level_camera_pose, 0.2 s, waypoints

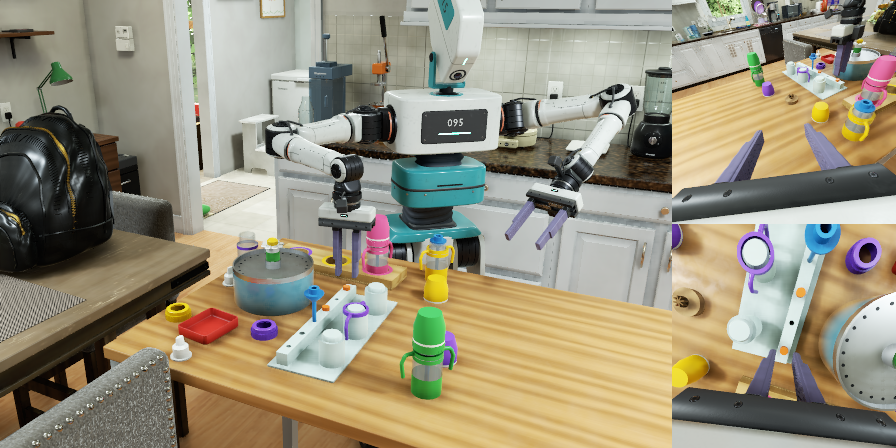R 26 632 1436, 0 100 1, -95 0 30, 30. L 463 560 1467, -64 53 -56, -66 0 75, 75. Base. Camera 715, 0 33 94, 100 0 0
R507658609500600501405500530030 L616640617436553444434500575075 B500500500

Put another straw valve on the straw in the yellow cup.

R506660609500600500405500530030
